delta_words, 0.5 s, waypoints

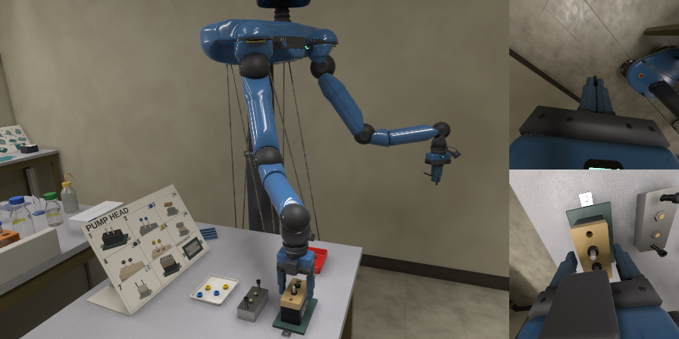R 91 583 821, 0 100 0, -91 0 40, 70. L 808 482 1470, 0 100 0, -98 0 -18, 5. Base. Camera 659, -1 26 96, 100 4 0

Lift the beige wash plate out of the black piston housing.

R left 1 down 1 away 1 tipaway 0 close 31 L right 0 close 5 B500500500
